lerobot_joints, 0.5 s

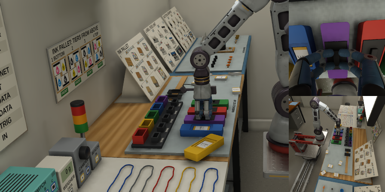R joints -5 0 136 1 44 96, 644 32 838, -1 1 -100, -3 -100 -1, 10, tips 18 -14 130, 18 12 130, -18 12 130, -18 -13 130. Torso joints 229. Base. Camera 406 1586 1506, 28 -90 -33, -96 -26 -11
{"j1.pos": -5.0, "j2.pos": 0.0, "j3.pos": 136.5, "j4.pos": 1.0, "j5.pos": 44.0, "j6.pos": 95.8, "grip.pos": 8, "thumb_x.pos": 18.4, "thumb_y.pos": -13.9, "thumb_z.pos": 129.8, "index_x.pos": 18.4, "index_y.pos": 11.8, "index_z.pos": 129.6, "middle_x.pos": -18.4, "middle_y.pos": 12.3, "middle_z.pos": 129.9, "ring_x.pos": -18.4, "ring_y.pos": -13.0, "ring_z.pos": 129.8, "t1.pos": 229.3, "forward.pos": 0.0, "left.pos": 0.0, "turn_left.pos": 0.0}

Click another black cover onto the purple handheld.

{"j1.pos": -5.0, "j2.pos": 1.2, "j3.pos": 137.2, "j4.pos": 1.1, "j5.pos": 42.0, "j6.pos": 95.8, "grip.pos": 0, "thumb_x.pos": 18.3, "thumb_y.pos": -10.2, "thumb_z.pos": 127.9, "index_x.pos": 18.4, "index_y.pos": 5.0, "index_z.pos": 126.5, "middle_x.pos": -18.4, "middle_y.pos": 5.6, "middle_z.pos": 126.3, "ring_x.pos": -18.4, "ring_y.pos": -5.1, "ring_z.pos": 126.6, "t1.pos": 229.1, "forward.pos": 0.0, "left.pos": 0.0, "turn_left.pos": 0.0}
